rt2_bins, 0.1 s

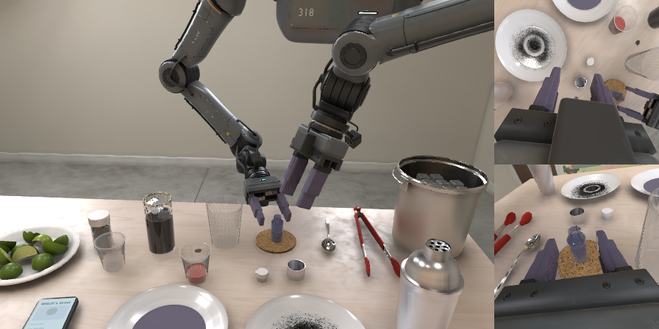R 226 -85 61, 73 62 -29, 64 -77 0, 58. L 386 13 219, 32 -27 -91, -66 -75 0, 48. Base. Camera 987 182 545, -84 -37 -40, -41 91 0

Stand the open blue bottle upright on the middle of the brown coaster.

0 124 125 137 121 136 128 99 128 128 128 128 128 128 124 128 128 128
